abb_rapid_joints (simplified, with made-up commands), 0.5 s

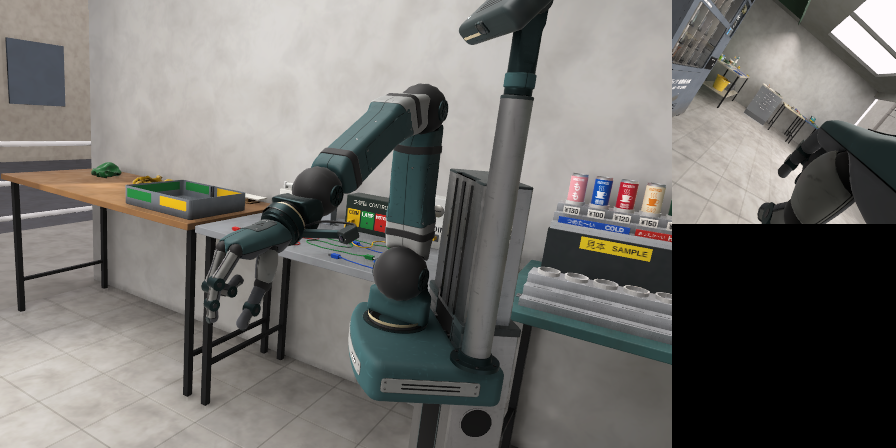R joints -53 -7 126 -1 9, 357 422 1034, 19 40 -90, 64 64 42, 20, tips 15 22 124, 15 72 125, 6 43 74. Torso joints 485. Base. Camera 277 1010 1293, -7 -97 -22, -99 5 9
MoveAbsJ [-52.6,-7.2,126.1,-1.3,8.5], v10, fine, tool0;
g_MoveTo 20.2;
Set_thumb [15.0,22.3,124.2];
Set_index [15.0,71.9,125.3];
Set_middle [6.2,43.1,74.0];
Set_torso [485.2];
Set_base [0.0,0.0,0.0];

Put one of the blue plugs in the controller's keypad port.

MoveAbsJ [-35.8,-0.3,121.8,-3.7,13.7], v300, fine, tool0;
g_MoveTo 20.1;
Set_thumb [14.9,22.5,124.2];
Set_index [14.9,71.5,125.2];
Set_middle [5.8,43.4,74.0];
